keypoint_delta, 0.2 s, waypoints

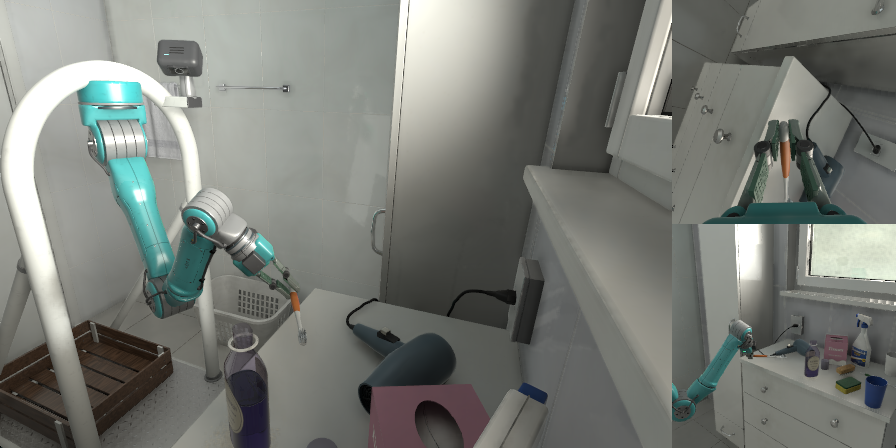R -90 395 700, 64 76 13, 74 -65 17, 11. Camera 554, 1 33 94, 100 -2 0

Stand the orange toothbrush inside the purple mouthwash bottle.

R508494485504497489487513490
